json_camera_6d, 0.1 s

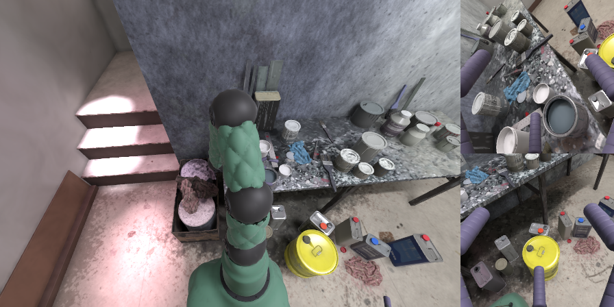R 447 424 471, 49 -44 75, 84 2 -54, 102. L 180 76 769, 95 17 26, -7 93 -37, 102. Camera 919, 0 -61 -79
{"right": {"position": [0.447, 0.424, 0.471], "rotation": [-0.218, -0.900, -0.378, 0.843, 0.021, -0.537], "gripper": 0.102}, "left": {"position": [0.180, 0.076, 0.769], "rotation": [0.305, -0.335, -0.891, -0.068, 0.926, -0.371], "gripper": 0.102}}

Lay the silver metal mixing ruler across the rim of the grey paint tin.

{"right": {"position": [0.447, 0.424, 0.471], "rotation": [-0.218, -0.900, -0.378, 0.843, 0.021, -0.537], "gripper": 0.102}, "left": {"position": [0.180, 0.076, 0.769], "rotation": [0.305, -0.335, -0.891, -0.068, 0.926, -0.371], "gripper": 0.102}}
